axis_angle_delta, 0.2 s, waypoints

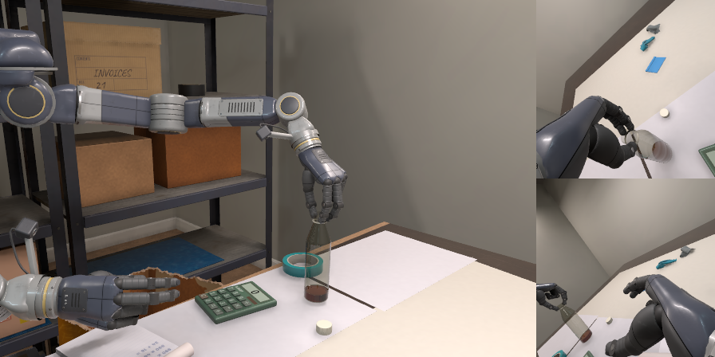R 477 262 163, -1 97 -24, 98 6 20, 83, tips 15 -2 124, 23 96 125, 6 97 125, -10 40 66, -21 39 59. L 504 637 204, 0 -1 -100, -100 9 0, 17, tips 15 -29 124, 24 -61 126, 6 -62 125, -10 -43 56, -22 -42 51. Camera 1083 -56 499, -71 67 -24, 68 73 0

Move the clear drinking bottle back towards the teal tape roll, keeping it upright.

right position: 0.0 0.0 0.0; thumb: 0.0 0.0 0.0; index: 0.0 0.1 0.0; middle: 0.0 0.0 0.0; ring: 0.0 0.0 0.0; little: 0.0 0.0 0.0
left position: 0.0 0.5 -0.5; rotation: 0.99 -0.04 0.12 0.2; gripper: 0.2; thumb: 0.2 -1.5 -0.5; index: -0.2 0.9 -0.3; middle: 0.0 0.6 -0.2; ring: 0.0 0.0 0.0; little: 0.0 0.0 0.0
